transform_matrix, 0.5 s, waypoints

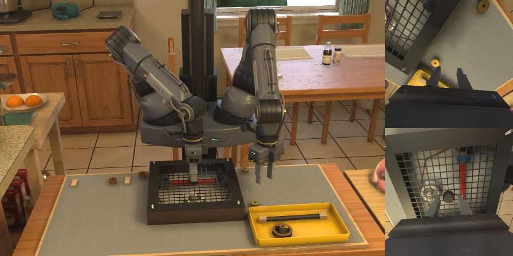R 485 -19 845, 0 0 -100, -100 -7 0, 42. L 515 205 847, 0 -1 -100, -63 78 -1, 40. Base. Camera 1688 1 1592, -90 -2 -44, -1 100 -2
right matrix: 0.072 -0.997 0.004 0.485 -0.997 -0.072 -0.002 -0.019 0.002 -0.004 -1.000 0.845; gripper: 0.042
left matrix: -0.779 -0.627 0.004 0.515 -0.627 0.779 -0.005 0.205 0.000 -0.006 -1.000 0.847; gripper: 0.040
base: 0.000 0.000 0.000

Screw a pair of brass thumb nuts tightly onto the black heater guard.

right matrix: 0.505 -0.863 -0.001 0.462 -0.863 -0.505 -0.002 -0.102 0.002 0.002 -1.000 0.853; gripper: 0.040
left matrix: -0.151 -0.989 -0.001 0.529 -0.989 0.151 -0.006 0.192 0.006 0.000 -1.000 0.834
